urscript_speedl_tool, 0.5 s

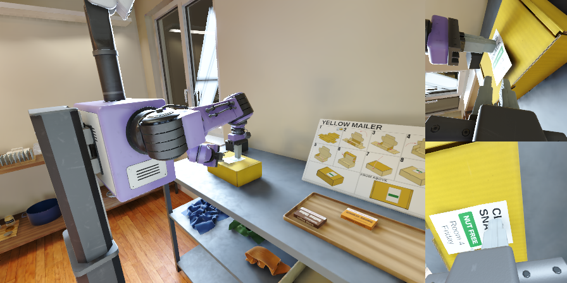R 102 376 1008, -4 100 1, 81 3 58, 0. L 13 343 912, 43 43 80, -20 91 -37, 15. Base. Camera 469, -2 27 96, 100 8 0

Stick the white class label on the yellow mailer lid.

speedl(in_tool([-0.001, -0.029, -0.028, 0.00, 0.00, 0.00]), a=5) # right
rq_move(255) # right
speedl(in_tool([-0.156, -0.104, 0.121, -0.24, 0.40, 0.25]), a=5) # left
rq_move(194) # left
set_base([0.000, 0.000, 0.000])
